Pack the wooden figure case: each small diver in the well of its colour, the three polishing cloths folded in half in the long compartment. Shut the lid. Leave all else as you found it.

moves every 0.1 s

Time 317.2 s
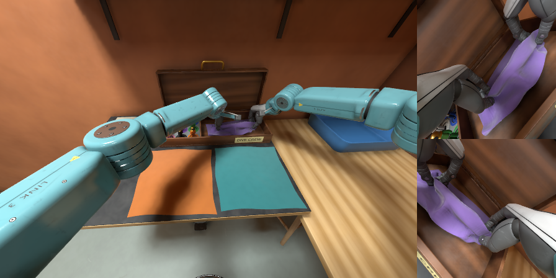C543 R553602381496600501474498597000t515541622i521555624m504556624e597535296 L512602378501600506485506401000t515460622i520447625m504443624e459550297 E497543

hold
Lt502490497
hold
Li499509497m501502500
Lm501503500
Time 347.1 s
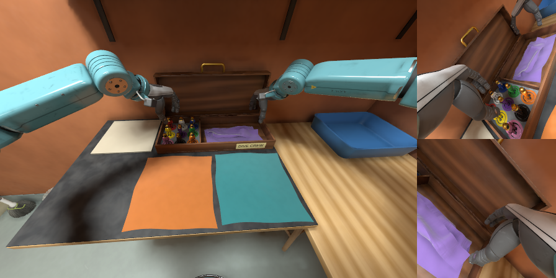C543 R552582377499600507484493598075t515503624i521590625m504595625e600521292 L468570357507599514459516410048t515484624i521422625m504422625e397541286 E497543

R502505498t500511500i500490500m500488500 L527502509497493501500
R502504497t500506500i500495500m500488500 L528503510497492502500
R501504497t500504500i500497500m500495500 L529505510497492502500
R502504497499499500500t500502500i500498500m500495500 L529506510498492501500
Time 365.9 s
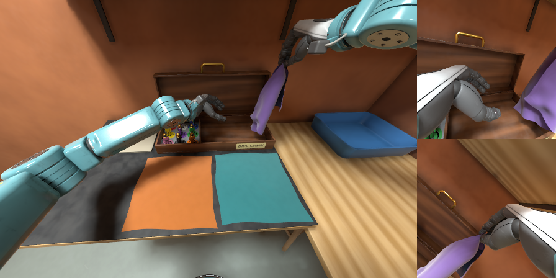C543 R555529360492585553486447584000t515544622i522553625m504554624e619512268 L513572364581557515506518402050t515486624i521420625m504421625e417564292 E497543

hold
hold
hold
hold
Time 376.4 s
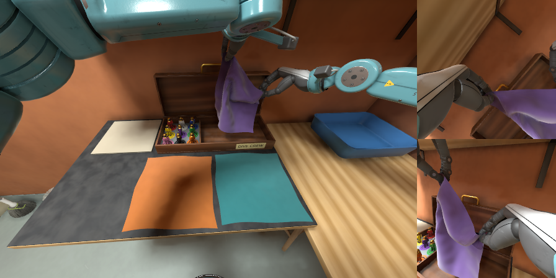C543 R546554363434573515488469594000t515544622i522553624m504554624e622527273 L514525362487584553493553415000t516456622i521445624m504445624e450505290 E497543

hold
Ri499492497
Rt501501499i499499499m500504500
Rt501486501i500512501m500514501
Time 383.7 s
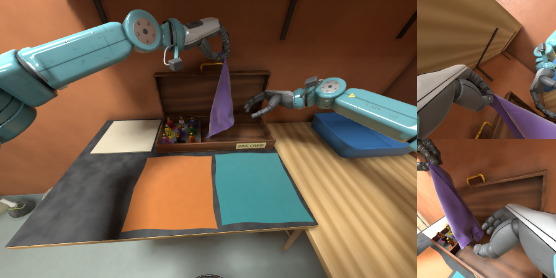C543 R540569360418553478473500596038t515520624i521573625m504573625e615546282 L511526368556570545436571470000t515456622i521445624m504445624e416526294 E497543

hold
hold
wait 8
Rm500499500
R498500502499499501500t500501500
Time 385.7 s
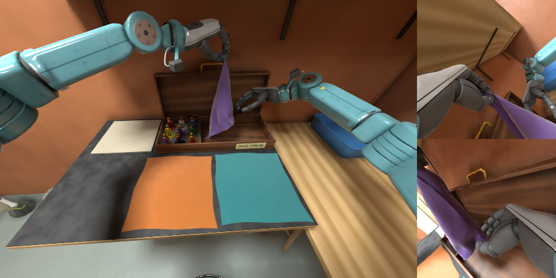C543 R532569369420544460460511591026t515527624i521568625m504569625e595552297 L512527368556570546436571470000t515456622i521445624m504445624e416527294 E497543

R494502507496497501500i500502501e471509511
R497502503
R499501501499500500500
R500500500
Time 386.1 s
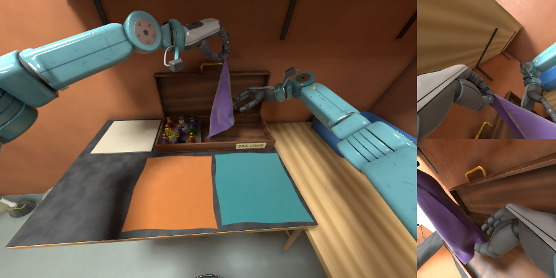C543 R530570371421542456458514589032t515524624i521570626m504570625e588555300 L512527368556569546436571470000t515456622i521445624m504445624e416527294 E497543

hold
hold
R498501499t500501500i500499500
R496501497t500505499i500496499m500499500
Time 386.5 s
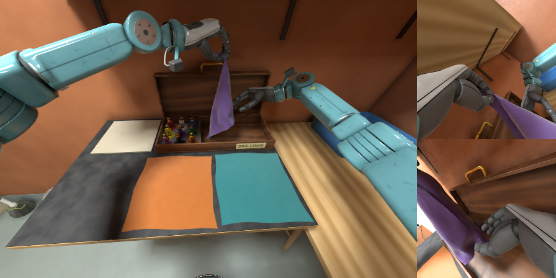C543 R530570370421542456458514590032t515524624i521570626m504570625e588555299 L512527368556569546436571470000t515456622i521445624m504445624e416527294 E497543

R492503495t500502500i500497500
R489505493t500502500i500498500m501500500
R488505492t500506499i500496499m500498500
R489505492t500502500i500499500m500496500
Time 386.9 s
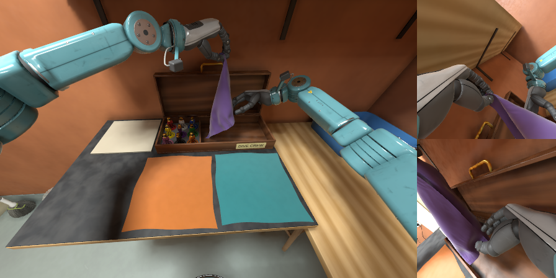C543 R526572368421542456458514590024t515529624i521566625m504569625e590558298 L512527368556569546436571470000t515456622i521445624m504445624e416527294 E497543

R489506492t500502500i500498500m500499500
R490506491t500499501i500500501m500499501
R492505493m500500501
R495502495t500506499i500496499m500497500
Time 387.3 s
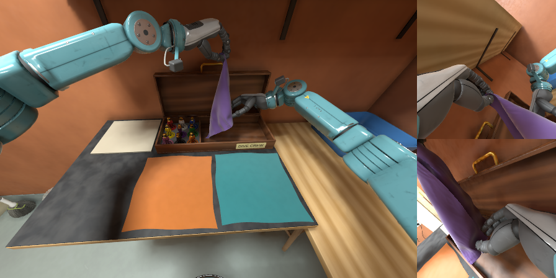C543 R522574364421542456458514590023t515528624i521565626m504567626e593561296 L512527368556569546436571470000t515456622i521445624m504445624e416527294 E497543

R497501498t500501500i500498500m500499500
Rt500505499i500496499m500498499
Rt500504499i500497499m500498499
R500500500t500505499i500496499
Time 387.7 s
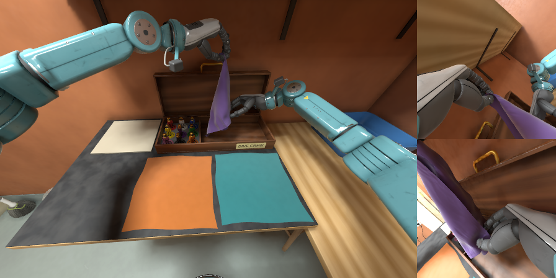C543 R521574364421542456458514590014t516534623i521561624m504565625e593561296 L512527368556569546436571470000t515456622i521445624m504445624e416527294 E497543

Rt501508498i499495499m500497499
Rt501511497i499493498m500496499
Rt501510497i499494498m500496499
Ri500495498m500496499
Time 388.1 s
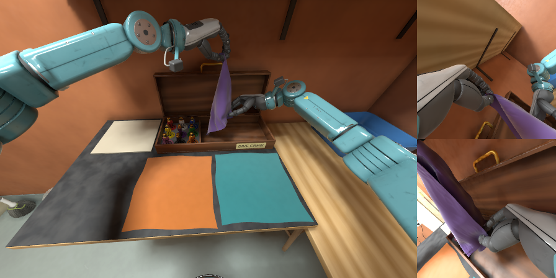C543 R521574364421542456458514590002t516542621i520556623m504561624e593561296 L512527368556569546436571470000t515456622i521445624m504445624e416527294 E497543

Rt500505498
Rt500506498i500495499m500498500
hold
Ri500494499m500499500
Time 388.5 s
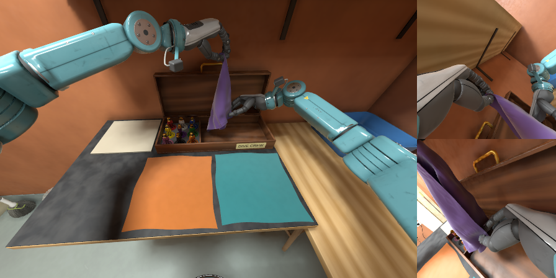C543 R521574364421542456458514590000t516542621i521556624m504559623e593561296 L512527368556569546436571470000t515456622i521445624m504445624e416527294 E497543

Rt501507498m500498500
Ri500494498
Ri499493498m500498500
Rt500508498m500498500
Rt500508497i499492497
Rt501509497i500492497
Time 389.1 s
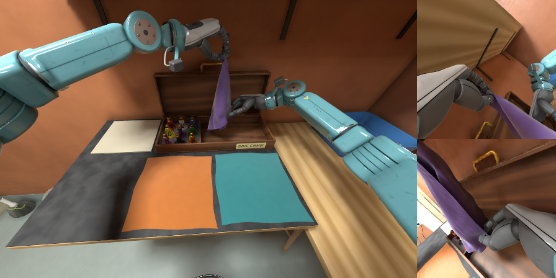C543 R521574364421542456458514590000t516543622i521555625m504555623e593561296 L512527368556569546436571470000t515456622i521445624m504445624e416527294 E497543

Ri500491497m500498500
hold
Rt501509497
Ri499491497
Rt501510496
R503498500502500500500i499490496m500499499 L500500500500498500500
R508495501504501499500 L500499500500497500500
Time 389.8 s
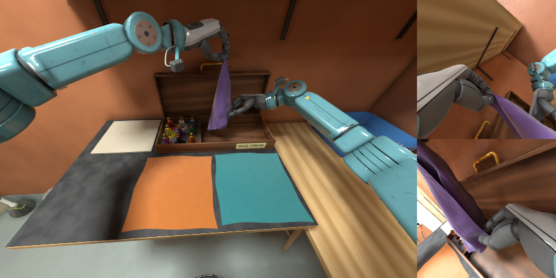C543 R522574364421542456458513590000t516543623i521555625m504554623e593561296 L512527368555570546436571469000t515456622i521445624m504445624e416526294 E497543

R514491502507502497500m500499500 L500498500499495500500
R518488502510502496500t501511496 L499499501499492499500
R519488502511502496500 L498499501499491499500
R519487503511502496500 L499500500499493499500
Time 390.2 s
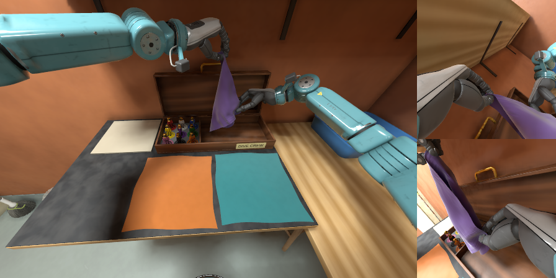C543 R529570366422552466461502592000t516543623i520555625m504553623e599559293 L511526369550570551441571462000t515456622i521445624m504445624e416514290 E497543

R519486504511503495500 L499500500499493499500
R519486504512504494500 L497500503498490499500
R519485503512504494500 L497498503499489499500
R520483502512504494500 L498498502499489499500
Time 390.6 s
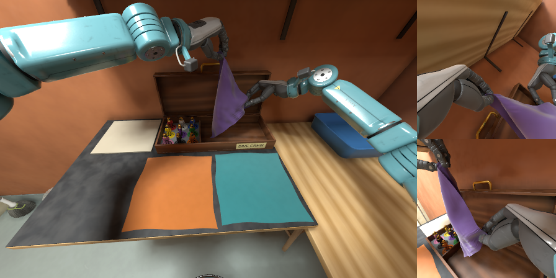C543 R538564367425563480466489593000t516543623i520555625m504553624e605556290 L510526369544570556447571453000t515456622i521445624m504445624e415519292 E497543

R518483503512504494500 L498499502499490499500
R515484504512505493500 L498500503499490499500
R513484504512505493500 L498500502499490499500
R511484503512505493500 L497500502499490499500
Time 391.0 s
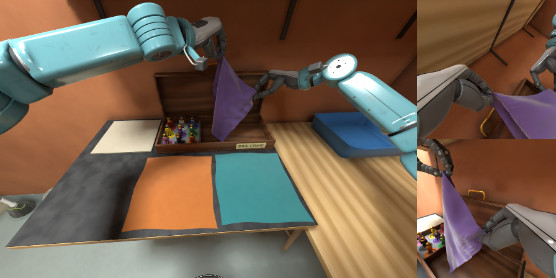C543 R544557370431573497471476593000t516543623i520555625m504553624e610553286 L509526370537570561456571445000t515456622i521445624m504445624e417523294 E497543

R510484503512506493500 L497500502498490500500
R508482502511506493500 L497501502498490500500
R507482501511506493500 L498501501498490499500e507496501
R506483501511507493500 L498502501498490499500
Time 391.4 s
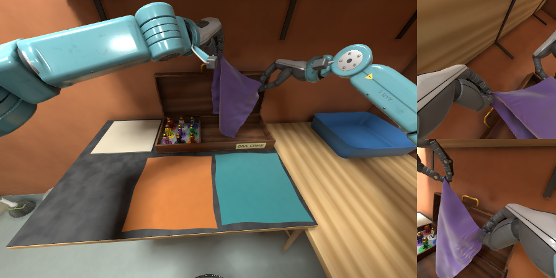C543 R548551371440578515475464590000t516543623i520555625m504553624e614549283 L507527371528572563465569437000t515456622i521445624m504445624e419523294 E497543

R505483501511507493500 L497502502498489500500
R505483501511507493500 L497503502498490500500
R504483502511507493500 L497502503498490499500
R504484501510508493500 L497502503498490499500
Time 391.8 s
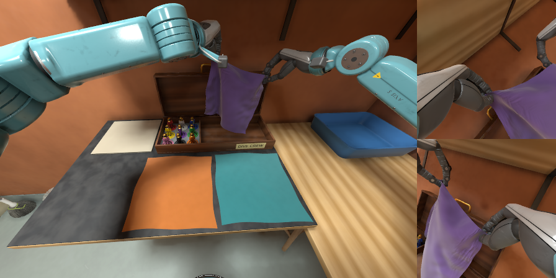C543 R550544373451580534480452586000t516543623i520555625m504553624e617546281 L505528373520574565476568430000t515456622i521445624m504445624e423522295 E497543

R503483501510508493500 L498503503497490499500
R503484502510508492500 L497504504496490500500
R502486504509508491500 L498506506496491500500
R502487505507508491500 L498510509495492500500
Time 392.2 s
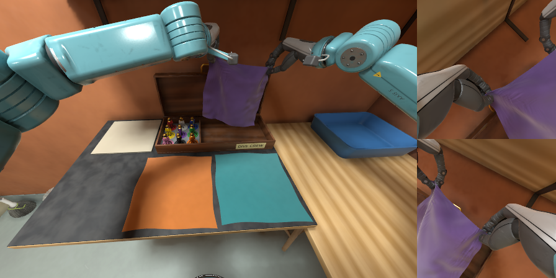C543 R552537374465580549484443580000t516543623i520555625m504553624e617544281 L504530375511577563486564424000t515456622i521445624m504445624e428521296 E497543

R502490507505508490500 L498514511494493500500
R501494510503508489500 L498516512494494500500
R500502514500507489500 L499517511494496501500e512501502
R500510518498505491500 L499516510494497501500
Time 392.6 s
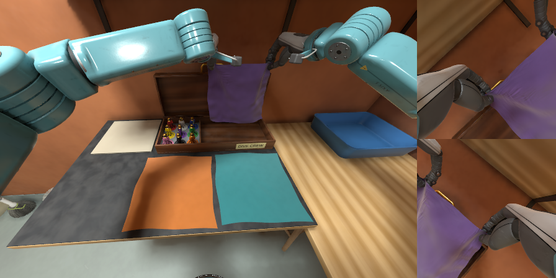C543 R553536379483582554484443581000t516543623i520555625m504553624e613541285 L503537379506582556491557418000t515456622i521445624m504445624e433522297 E497543

R500513517497504493500 L499512509496497501500
R499510513497503495500 L500509506497498501500
R499506507 L500506503
R500503503i500489496 L500502501499500500500
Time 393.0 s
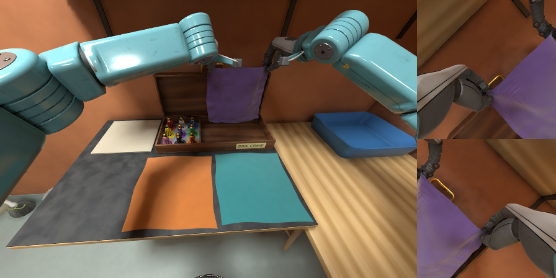C543 R553540384489585552483447583000t516543623i520555625m504553624e608540289 L503540381504585553493553416000t515456622i521445624m504445624e436523298 E497543

hold
L500499500
hold
hold
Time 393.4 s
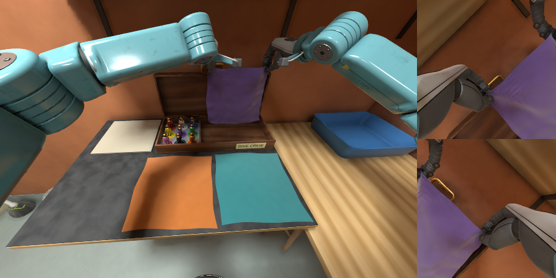C543 R553540384489585552483447583000t516543623i522555625m504553624e608540289 L503540381504585553493553415000t515456622i521445624m504445624e436523298 E497543

hold
hold
hold
hold
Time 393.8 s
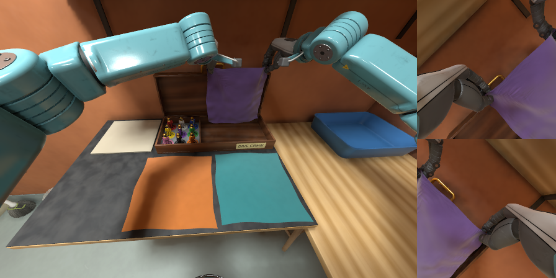C543 R553540384489585552483447583000t516543623i522555625m504553624e608540289 L503540381504585553493553415000t515456622i521445624m504445624e436523298 E497543

hold
hold
hold
hold
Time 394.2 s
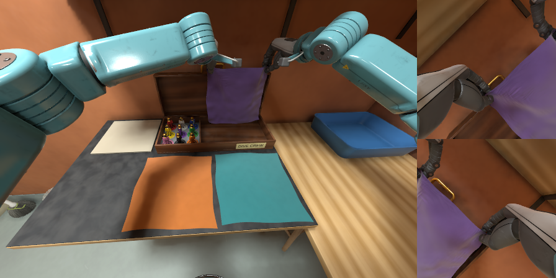C543 R553540384489585552483447583000t516543623i522555625m504553624e608540289 L503540381504585553493553415000t515456622i521445624m504445624e436523298 E497543

hold
hold
hold
hold
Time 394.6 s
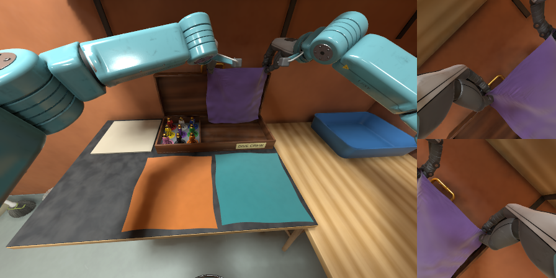C543 R553540384489585552483447583000t516543623i522555625m504553624e608540289 L503540381504585553493553415000t515456622i521445624m504445624e436523298 E497543

hold
hold
R500501500 L500501500
R499502501 L499503501
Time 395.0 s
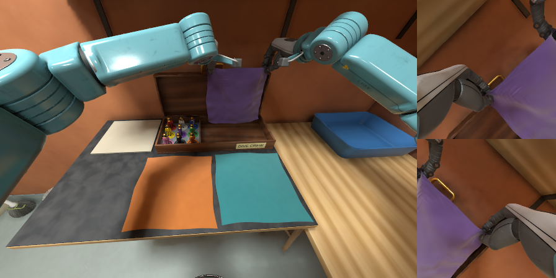C543 R553540384489585552483447583000t516543623i522555625m504553624e608540289 L503540381504585553493553415000t515456622i521445624m504445624e436523298 E497543

R498504502499500500500 L498504502
R497505502 L497505502499500500500
R497506502 L497506503
R497507503 L497507503
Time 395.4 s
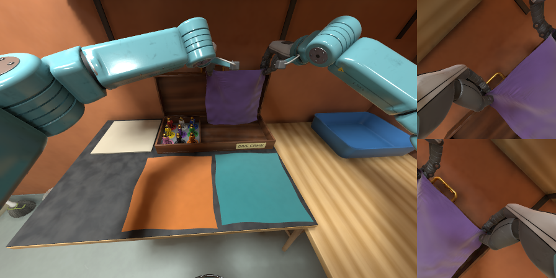C543 R552542385489585551483448583000t516543623i522555625m504553624e607541290 L502542382504585552493552415000t515456622i521445624m504445624e436524298 E497543

R497507503499500499500 L497507503
R497506502 L497507502499500500500
R498504501 L497505501
R499503501 L498503501
